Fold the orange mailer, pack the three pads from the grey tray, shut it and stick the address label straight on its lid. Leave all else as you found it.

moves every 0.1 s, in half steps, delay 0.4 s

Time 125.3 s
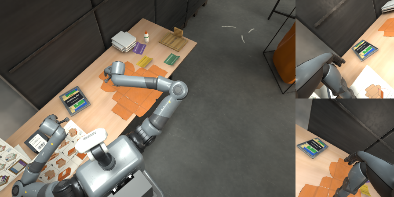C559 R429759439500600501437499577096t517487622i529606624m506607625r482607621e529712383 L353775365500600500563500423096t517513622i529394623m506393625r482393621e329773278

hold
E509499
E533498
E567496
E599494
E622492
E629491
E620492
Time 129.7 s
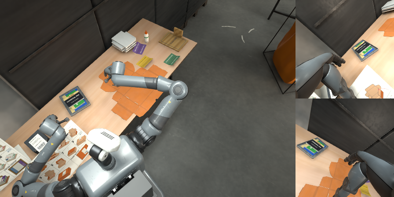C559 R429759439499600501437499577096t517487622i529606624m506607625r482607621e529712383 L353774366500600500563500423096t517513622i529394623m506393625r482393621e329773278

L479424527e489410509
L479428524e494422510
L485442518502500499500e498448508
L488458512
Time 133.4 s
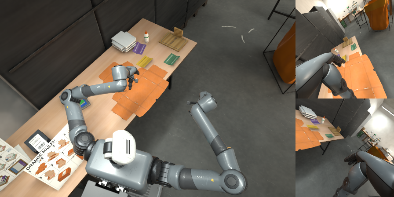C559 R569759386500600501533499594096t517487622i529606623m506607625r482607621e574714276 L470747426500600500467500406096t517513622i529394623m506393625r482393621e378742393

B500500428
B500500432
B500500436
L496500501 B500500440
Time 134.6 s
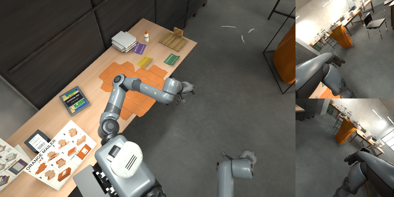C559 R603759305501600501580499560096t517487622i529606624m506607625r482607621e545714209 L543747393500600500420500440096t517513622i529394623m506393625r482393621e450742417

R500500503 B500500494
B502500499
B508500500
L500500503 B515500501
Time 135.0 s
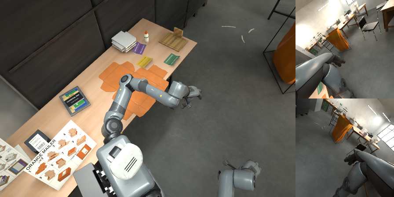C559 R604759296501600500584499555096t517487622i529606623m506607625r482607621e538713202 L549747387500600500416500445096t517513622i529394623m506393625r482393621e460742417

B522500501
B528500500
B535500500
B541500500
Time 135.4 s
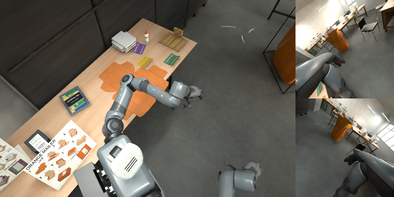C559 R605759295501600501584499554096t517487622i529606624m506607625r482607621e538712203 L551747386500600500416500446096t517513622i529394623m506393625r482393621e463742418

B547500500
B552500499
B557500499
B561500499
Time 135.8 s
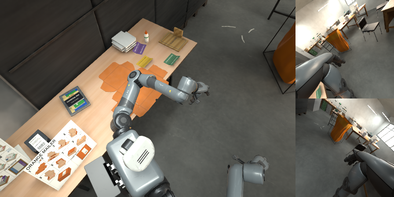C559 R616759303501600501584499554096t517487622i529606623m506607625r482607621e548712209 L563747394500600500416500446096t517513622i529394623m506393625r482393621e472742424

B564500499
B567500499
B569500500
B570500500
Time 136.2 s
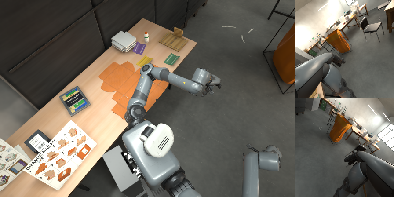C559 R633759313501600501584499554096t517487622i529606623m506607625r482607621e566712221 L580747404500600500416500446096t517513622i529394623m506393625r482393621e491742436

B571500499
B570500499
B569500499
B568500499
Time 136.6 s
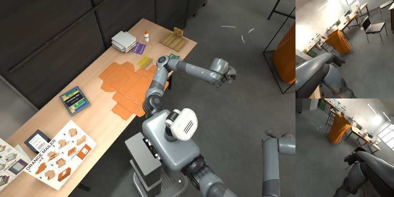C559 R661759331501600500584499554096t517487622i529606623m506607625r482607621e591712236 L608747422500600500416500446096t517513622i529394623m506393625r482393621e516742452

B566500499
B564500500
B560500500
B555500500
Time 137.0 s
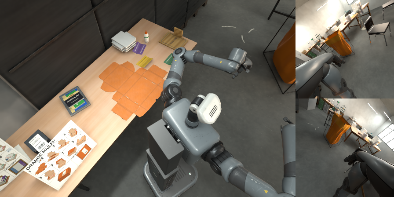C559 R687759347501600500585499553096t517487622i529606623m506607625r482607621e616712253 L634747438500600500415500447096t517513622i529394623m506393625r482393621e542742468

B550500499
B545500499
B539500500
B533500500
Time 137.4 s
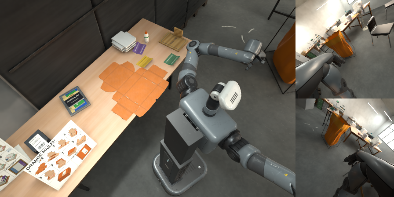C559 R710759361501600500585499553096t517487622i529606623m506607625r482607621e640712267 L657747453500600500415500447096t517513622i529394623m506393625r482393621e566742483

B527500500
B520500500
B513500500
hold
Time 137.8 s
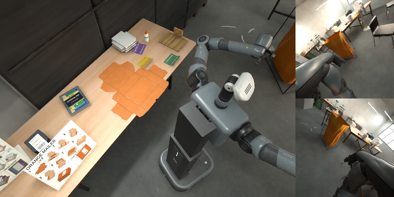C559 R726759371501600500585499553096t517487622i529606623m506607625r482607621e656712278 L673747463500600500415500447096t517513622i529394623m506393625r482393621e583742494

B501500502
B500500507
B500500513
B500500520
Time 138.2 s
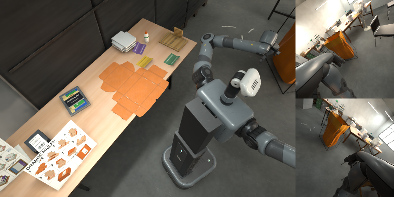C559 R732759375500600500585499553096t517487622i529606623m506607625r482607621e664712283 L680747467500600500415500447096t517513622i529394623m506393625r482393621e590742498

B500500525
R498500504 B500500530
R497498502 B500500535
L496498501 B500500540
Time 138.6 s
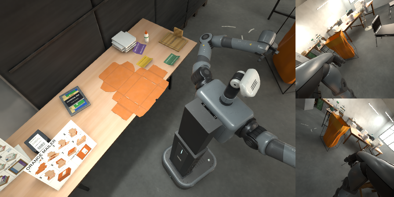C559 R732759377501600501584499555096t517487622i529606623m506607625r482607621e666712284 L677747468500600500416500446096t517513622i529394623m506393625r482393621e589742499

B500500545
B500500550
B500500555
R499500503 B500500559
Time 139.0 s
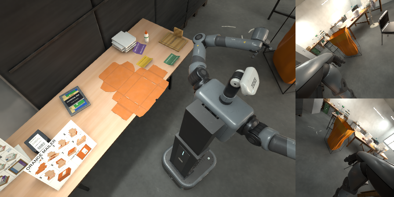C559 R731759391501600500579499562096t517487622i529606624m506607625r482607621e673711292 L669747476500600500421500438096t517513622i529394623m506393625r482393621e578742499

L498500501 B500500563
B500500566
L498500501 B500500571
B500500574
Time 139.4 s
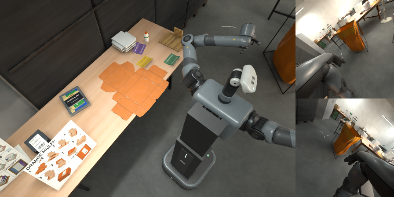C559 R726759413501600501569499573096t517487622i529606623m506607625r482607621e683711307 L652747488500600500431500427096t517513622i529394623m506393625r482393621e558742497

B500500577
B500500579
B500500582
B500500584
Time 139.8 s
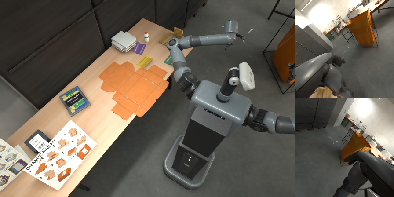C559 R715759441500600501553499585096t517487622i529606623m506607625r482607621e694711328 L628747500500600500447500415096t517513622i529394623m506393625r482393621e534742490

B500500585
B500500586
B500500587
B500500588
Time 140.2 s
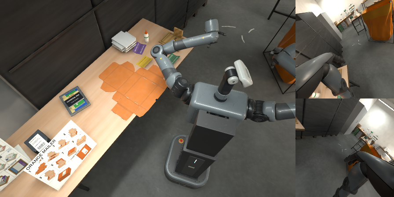C559 R695759470500600501532499595096t517487622i529606623m506607625r482607621e700711356 L596747507500600500468500405096t517513622i529394623m506393625r482393621e507742476

B500500587
B500500587
B500500586
B500500585
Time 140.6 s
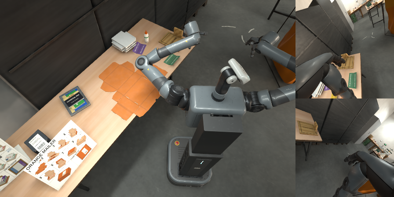C559 R662759499500600501503499600096t517487622i529606623m506607625r482607621e700711387 L556747506500600500497500400096t517513622i529394623m506393625r482393621e483742454

B500500583
B500500581
B500500579
B500500577
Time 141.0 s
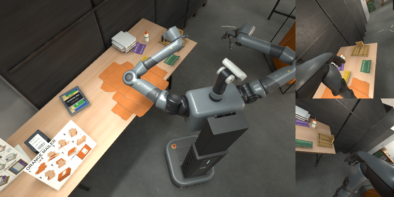C559 R626759515500600501477499597096t517487622i529606623m506607625r482607621e692711418 L522747495500600500522500403096t517513622i529394623m506393625r482393621e464742425

B500500573
B500500569
B500500566
B500500563
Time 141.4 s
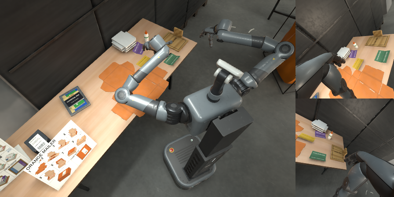C559 R594759522500600501457499590096t517487622i529606623m506607625r482607621e677711443 L497747480500600500543500410096t517513622i529394623m506393625r482393621e455742396

B500500558
B500500553
B500500549
B500500544
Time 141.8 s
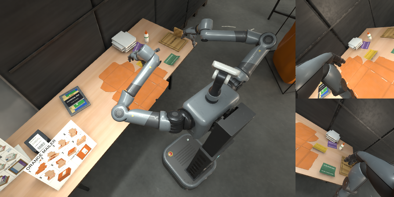C559 R558759521500600501437499578096t517487622i529606623m506607625r482607621e660711462 L474747457500600500563500422096t517513622i529394623m506393625r482393621e452742368

R503500501 B500500539
L503500501 B500500533
B500500528
B500500523
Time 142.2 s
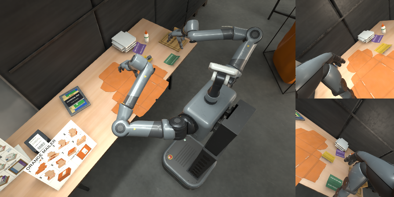C559 R535759515500600501426499567096t517487622i529606623m506607625r482607621e644711474 L461747439500600500574500433096t517513622i529394623m506393625r482393621e454742347

B500500517
R502500501 L501500502 B500500511
B500500505
hold
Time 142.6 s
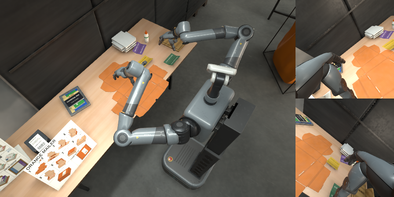C559 R523759511499600501420499560096t517487622i529606623m506607625r482607621e633711480 L456747429500600500580500440096t517513622i529394623m506393625r482393621e457742334

R502500499
hold
hold
hold
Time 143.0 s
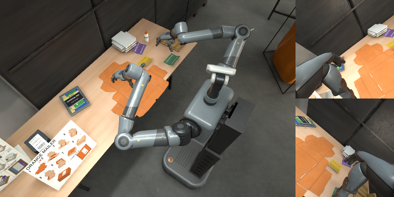C559 R518759509499600501418499557096t517487622i529606623m506607625r482607621e629712482 L454747424500600500582500443096t517513622i529394623m506393625r482393621e459742330

hold
hold
hold
hold
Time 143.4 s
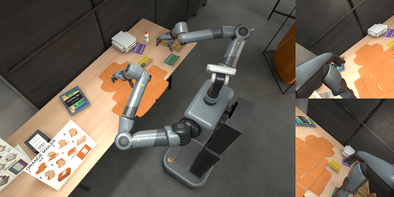C559 R518759508499600500418499557096t517487622i529606623m506607625r482607621e629712482 L454747424500600500582500443096t517513622i529394623m506393625r482393621e459742330

hold
R500504500 L500504500
R500516500e500516500 L500516500e500516500
R500528500e500530500 L500528500e500530500
R500528500e499530498 L499530498e500532500
R498516501e499516498 L500516500
hold
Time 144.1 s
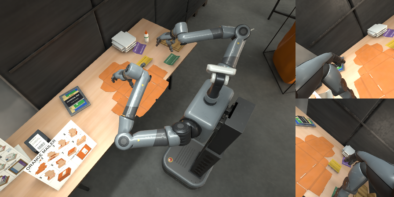C559 R518760509499600501418499557096t517487622i529606623m506607625r482607621e629712482 L454748424500600500582500443096t517513622i529394623m506393625r482393621e459742330

hold
hold
hold
hold
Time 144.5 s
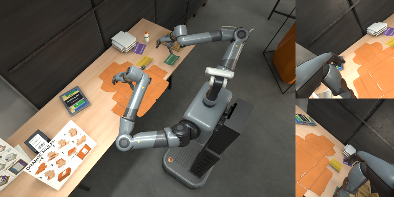C559 R518765509499600501418499557096t517487622i529606623m506607625r482607621e629717482 L454753424500600500582500443096t517513622i529394623m506393625r482393621e459747330

E508501
L499500498 E530504
E561509
R502500500 L500500500 E594514
E622518
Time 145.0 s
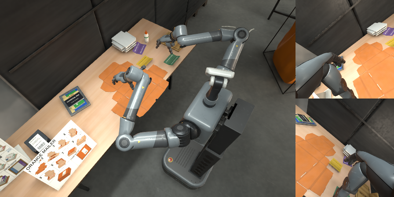C559 R518765509499600501418499557096t517487622i529606623m506607625r482607621e629717482 L454753424500600500582500443096t517513622i529394623m506393625r482393621e459747330

E642520
E650521
E646521
E630519
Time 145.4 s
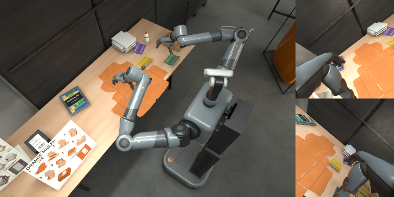C559 R518765509499600501418499557096t517487622i529606623m506607625r482607621e629718482 L454753424500600500582500443096t517513622i529394623m506393625r482393621e459747330

E604515
E570510
hold
hold
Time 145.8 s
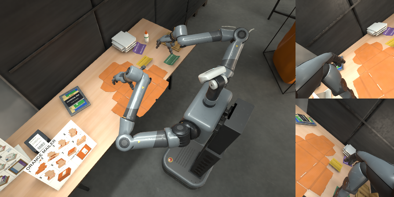C559 R518765509499600500418499557096t517487622i529606623m506607625r482607621e629718482 L454753424500600500582500443096t517513622i529394623m506393625r482393621e459747330

hold
hold
hold
hold
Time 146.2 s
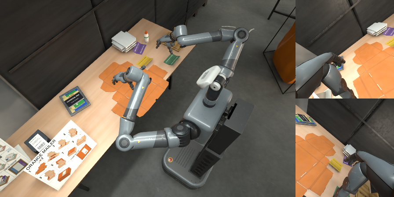C559 R518765509499600500418499557096t517487622i529606623m506607625r482607621e629718482 L454753424500600500582500443096t517513622i529394623m506393625r482393621e459747330

hold
B497500501
B489500501
B483500500
B486500500
hold
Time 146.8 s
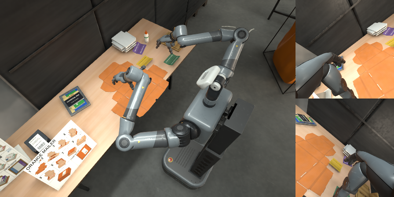C559 R518765509499600500418499557096t517487622i529606623m506607625r482607621e629718482 L454753424500600500582500443096t517513622i529394623m506393625r482393621e459747330

hold
hold
hold
hold
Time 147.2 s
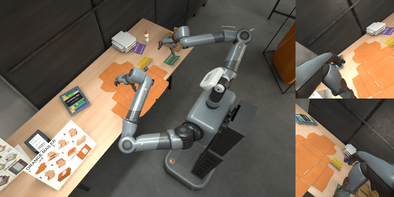C559 R523765505499600501418499557096t517487622i529606623m506607625r482607621e633718479 L459753421500600500582500443096t517513622i529394623m506393625r482393621e463747327

hold
hold
hold
hold
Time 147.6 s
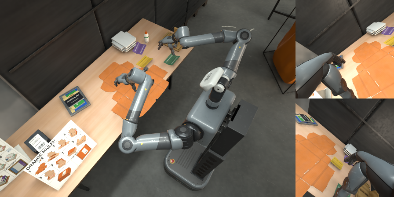C559 R521766506500600500418500557096t517487622i529606623m506607625r482607621e633718479 L457753422500600499582500443096t517513622i529394623m506393625r482393621e463748327

hold
hold
hold
hold
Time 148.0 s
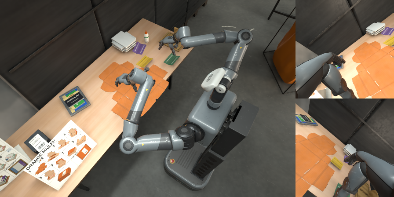C559 R522765505499600501418499557096t517487622i529606623m506607625r482607621e633718479 L459753421500600500582500443096t517513622i529394623m506393625r482393621e463747327

hold
hold
hold
R503500508498502501500
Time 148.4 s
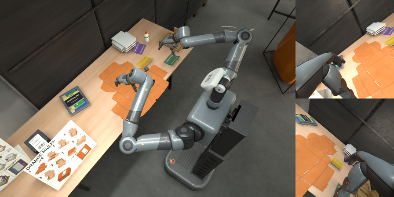C559 R522765505499600500418499557096t517487622i529606623m506607625r482607621e633718479 L458753421500600500582500443096t517513622i529394623m506393625r482393621e463747327

R507500520498506504500
R510504535498508504500e508526511
R510510546496510505500e506528513
R509518555493512507500e505542518
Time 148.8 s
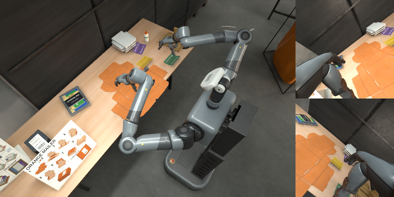C559 R522765505499600500418499557096t517487622i529606623m506607625r482607621e633718479 L458753421500600500582500443096t517513622i529394623m506393625r482393621e463747327

R504530555492512506500e498556526
R498544553490510502500e489558530
R484552543490508502500e477562533
R473564531492506499500e467562533
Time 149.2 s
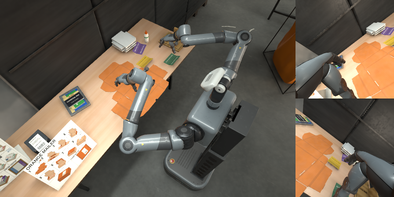C559 R524766512496600498421498562096t517487622i529606623m506607625r482607621e635723482 L458753421500600500582500443096t517513622i529394623m506393625r482393621e463747327

R460572516492502496500e452562533
R448570502494496492500e441552531
R440566491498492490500e438538526
R439560482502492489500e434530521
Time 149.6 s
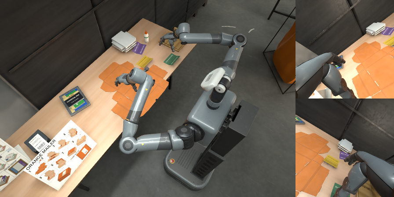C559 R523773522493599492426500567096t517487622i529606623m506607625r482607621e632736488 L458753421500600500582500443096t517513622i529394623m506393625r482393621e463747327

R442552477504490488500e437524517
R448542475506490488500e439516513
R458530478508490490500e448508509
R469522483507492493500e460504506
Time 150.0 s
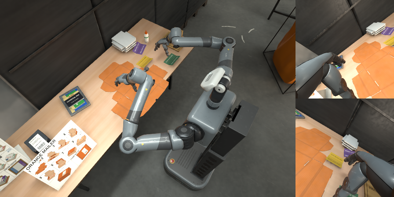C559 R512789525499599486425509566096t517487622i529606623m506607625r482607621e620747495 L458753421500600500582500443096t517513622i529394623m506393625r482393621e463747327

R480512489e478498503
R491504494502498499500
hold
hold
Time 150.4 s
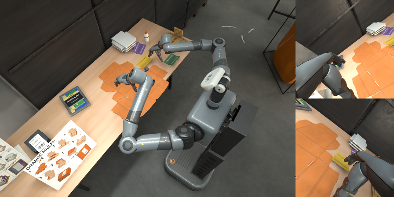C559 R501799520509599490422514561096t517487622i529606623m506607625r482607621e607751497 L458753421500600500582500443096t517513622i529394623m506393625r482393621e463747327

hold
L498502501
L491514501
L482530503499500498500
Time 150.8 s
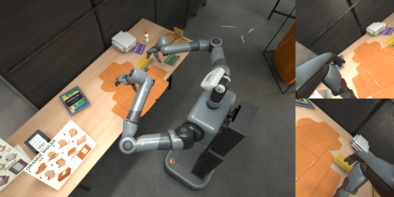C559 R498801518511599492421514559096t517487622i529606623m506607625r482607621e604751498 L458753421500600500582500443096t517513622i529394623m506393625r482393621e463747327

L470550506498502497500
L461566510497502495500
L455578512497502495500
L452582512497502495500
L452584512497500495500
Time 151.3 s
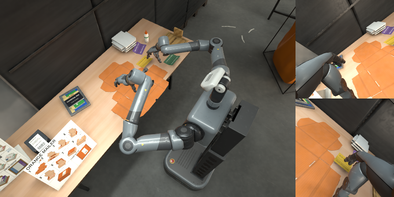C559 R499801518511599492421514559096t517487622i529606623m506607625r482607621e604751498 L457755421500600500582500443096t517513622i529394623m506393625r482393621e463749326

L452584512497500495500
L452584512497502495500
L452582512497502495500
L456574511498502497500
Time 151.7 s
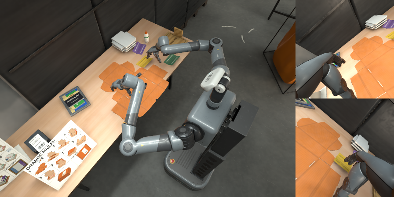C559 R499801518511599492421514559096t517487622i529606623m506607625r482607621e604751498 L447772424504600496581494441096t517513622i529394623m506393625r482393621e464756325

L462562509498500497500e501512509
L475546506e500506507
L482528503500500500500e501506504
L491514501e501506504
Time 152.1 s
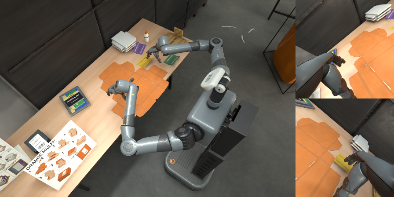C559 R499801518511599492421514559096t517487622i529606623m506607625r482607621e604751498 L437790427509599493580488441096t517513622i529394623m506393625r482393621e464762327

Le501506502
hold
hold
hold
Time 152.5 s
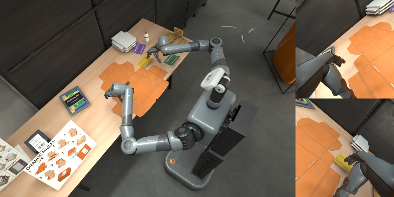C559 R498801518511599492421514559096t517487622i529606623m506607625r482607621e604751498 L431800428511599492579486441096t517513622i529394623m506393625r482393621e465765329

hold
hold
L502498499
hold
L500498500
